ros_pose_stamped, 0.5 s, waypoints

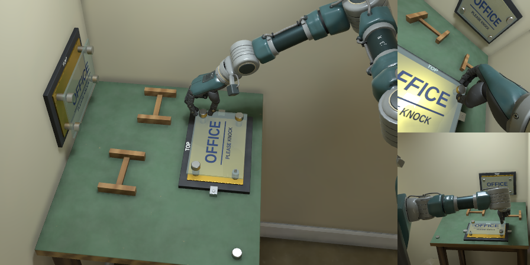R 362 -598 911, 0 0 -100, 94 -35 0, 26, tips 15 26 125, 23 67 125, 7 67 125, -10 39 65, -21 40 58. Base. Camera 597 399 1919, -15 -67 -73, -98 21 1
pose: {position: {x: 0.3619, y: -0.5985, z: 0.9107}, orientation: {x: -0.820, y: -0.572, z: 0.000, w: 0.001}}
gripper: {position: 0.0259}
thumb: {thumb_x: 0.0149, thumb_y: 0.0262, thumb_z: 0.1247}
index: {index_x: 0.0233, index_y: 0.0668, index_z: 0.1254}
middle: {middle_x: 0.0066, middle_y: 0.0674, middle_z: 0.1251}
ring: {ring_x: -0.0098, ring_y: 0.0394, ring_z: 0.0645}
little: {little_x: -0.0213, little_y: 0.0396, little_z: 0.0580}
base: {forward: 0.0000, left: 0.0000, turn_left: 0.000}

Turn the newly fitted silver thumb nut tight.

pose: {position: {x: 0.3611, y: -0.5988, z: 0.9102}, orientation: {x: -0.659, y: -0.753, z: 0.001, w: 0.002}}
gripper: {position: 0.0255}
index: {index_x: 0.0234, index_y: 0.0667, index_z: 0.1247}
middle: {middle_x: 0.0066, middle_y: 0.0680, middle_z: 0.1250}
ring: {ring_x: -0.0098, ring_y: 0.0404, ring_z: 0.0655}
little: {little_x: -0.0214, little_y: 0.0386, little_z: 0.0598}
